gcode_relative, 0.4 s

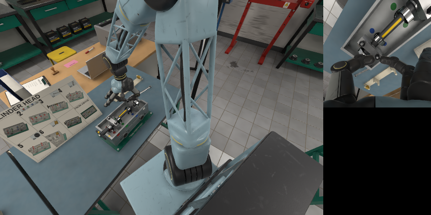R 548 -9 151, -1 0 -100, 51 86 0, 12, tips 0 -19 157, 30 122 159, 0 17 160, -30 125 157. Base. Camera -1 158 780, 48 -37 -79, -61 -79 0

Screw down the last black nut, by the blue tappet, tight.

G91 G1 X0.4 Y0.3 Z0.2 A0.0 B-0.2 C38.2 S12.5
